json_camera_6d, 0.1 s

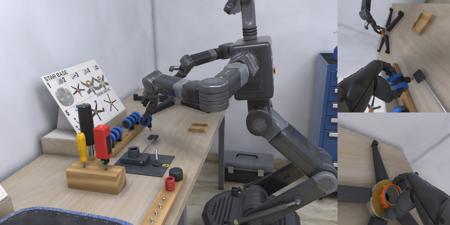R 52 -131 2011, 5 94 33, -52 -25 81, 86, tips 15 -4 124, 24 97 125, 7 97 126, -10 41 65, -21 39 59. L -97 14 1414, -40 83 39, -24 32 -92, 41, tips 16 -18 124, 24 -74 125, 6 -74 125, -10 -43 56, -22 -42 51. Base. Camera 591, -4 -95 -32
{"right": {"position": [0.052, -0.131, 2.011], "rotation": [-0.850, 0.210, -0.483, -0.525, -0.253, 0.813], "gripper": 0.086, "thumb": [0.015, -0.004, 0.124], "index": [0.024, 0.097, 0.125], "middle": [0.007, 0.097, 0.126], "ring": [-0.010, 0.041, 0.065], "little": [-0.021, 0.039, 0.059]}, "left": {"position": [-0.097, 0.014, 1.414], "rotation": [0.885, 0.460, -0.068, -0.238, 0.321, -0.917], "gripper": 0.041, "thumb": [0.016, -0.018, 0.124], "index": [0.024, -0.074, 0.125], "middle": [0.006, -0.074, 0.125], "ring": [-0.010, -0.043, 0.056], "little": [-0.022, -0.042, 0.051]}, "base": [0.000, 0.000, 0.000]}

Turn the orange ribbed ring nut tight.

{"right": {"position": [0.052, -0.132, 2.011], "rotation": [-0.534, 0.299, -0.791, -0.844, -0.138, 0.518], "gripper": 0.087, "thumb": [0.015, -0.004, 0.124], "index": [0.024, 0.098, 0.125], "middle": [0.007, 0.097, 0.126], "ring": [-0.010, 0.040, 0.066], "little": [-0.020, 0.039, 0.059]}, "left": {"position": [-0.097, 0.014, 1.414], "rotation": [0.885, 0.460, -0.069, -0.237, 0.320, -0.917], "gripper": 0.026, "thumb": [0.019, -0.056, 0.111], "index": [0.022, -0.053, 0.119], "middle": [0.005, -0.056, 0.118], "ring": [-0.010, -0.043, 0.055], "little": [-0.021, -0.041, 0.051]}, "base": [0.000, 0.000, 0.000]}
